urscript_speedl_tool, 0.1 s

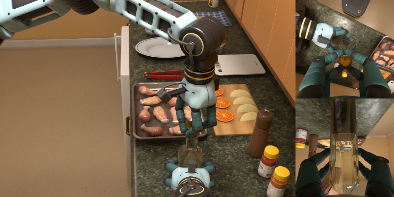R 98 641 573, 8 50 86, -100 0 9, 54, tips 19 -36 130, 19 34 131, -19 34 131, -19 -36 131. L 101 506 575, 0 100 0, -42 0 91, 1, tips 22 7 129, 19 -10 130, -19 -3 127, -19 5 128. Camera 797, 0 59 80, 100 1 0

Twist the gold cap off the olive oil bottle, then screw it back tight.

speedl(in_tool([0.000, 0.000, 0.000, 0.00, 0.00, 0.00]), a=5) # right
rq_move(165) # right
set_thumb([0.000, 0.000, 0.000]) # right
set_index([0.000, 0.000, 0.000]) # right
set_middle([0.000, 0.000, 0.000]) # right
set_ring([0.000, 0.000, 0.000]) # right
speedl(in_tool([0.009, 0.000, -0.001, 0.00, 0.00, 0.72]), a=5) # left
rq_move(255) # left
set_thumb([0.000, 0.000, 0.000]) # left
set_index([0.000, 0.000, 0.000]) # left
set_middle([0.000, 0.000, 0.000]) # left
set_ring([0.000, 0.000, 0.000]) # left
